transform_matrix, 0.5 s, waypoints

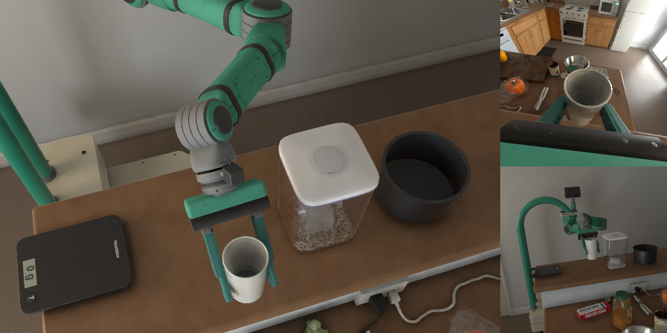R 82 -888 190, 3 -78 -62, -100 -3 -1, 67. Camera -8 -1184 1011, 16 53 -83, 96 -30 0
matrix: 0.013 -0.999 0.033 0.082 -0.621 -0.034 -0.783 -0.888 0.784 -0.011 -0.621 0.190; gripper: 0.067

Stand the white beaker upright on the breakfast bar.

matrix: -0.053 -0.997 -0.049 -0.002 -0.621 0.072 -0.781 -0.865 0.782 -0.011 -0.623 0.102; gripper: 0.057
